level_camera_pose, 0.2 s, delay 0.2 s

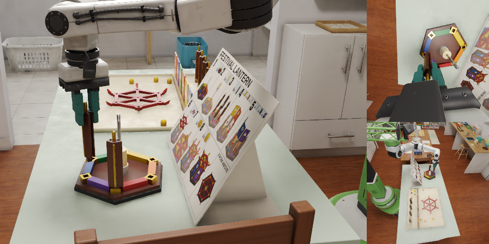R -202 386 919, 0 100 0, 86 0 51, 22. Base. Camera 557, 1 39 92, 100 -2 0
R449597480500600500586500551022 B500500500

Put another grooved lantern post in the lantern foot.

R448602476500600500585500552000
